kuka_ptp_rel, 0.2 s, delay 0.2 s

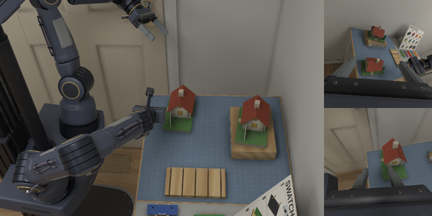R joints -4 44 39 109 10 18 110, 370 171 957, -3 80 -60, 100 4 1, 49. L joints 2 -16 -52 106 40 70 106, 333 432 1094, 76 -44 -48, -23 -87 43, 110. Torso joints 456. Base. Camera 697 -864 2136, -19 65 -74, 97 22 -6

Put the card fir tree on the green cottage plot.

R: PTP_REL {A1 3.98, A2 -3.41, A3 3.20, A4 3.72, A5 1.75, A6 0.39, A7 -1.11}
R: GRIP(67.9)
